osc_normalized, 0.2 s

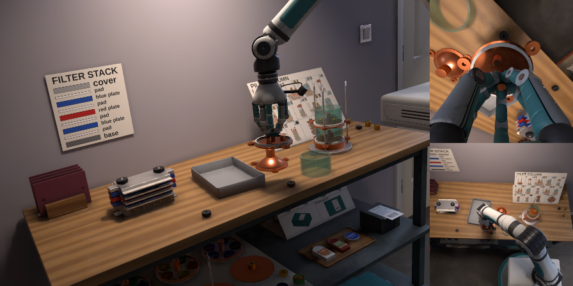R 420 382 181, -1 0 -100, 23 97 0, 7, tips 0 -11 146, 11 -3 147, 7 10 146, -7 9 146, -11 -3 147. Base. Camera -537 1117 515, 84 -46 -28, -51 -85 -12

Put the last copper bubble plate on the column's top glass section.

[0.098, -0.283, 0.187, 0.004, 0.000, -0.180, 0.62, 0.000, 0.000, 0.000, 0.000, 0.000, 0.000, 0.000, 0.000, 0.000, 0.000, 0.000, 0.000, 0.000, 0.000, 0.000, 0.000, 0.000, 0.000]
